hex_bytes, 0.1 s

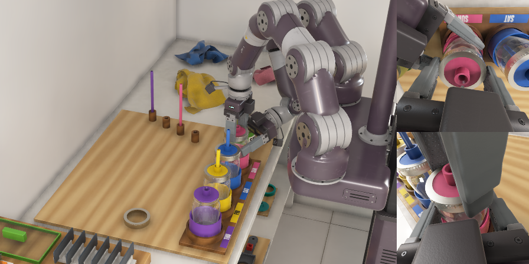R 141 1105 1683, -79 34 -51, -54 0 84, 74. L 138 1055 1680, 0 100 0, -47 0 -88, 73. Base. Camera 1211, 1 53 85, 100 -2 0

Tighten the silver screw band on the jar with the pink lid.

8008008008008008005128057FF8017FF8028635DA800800800
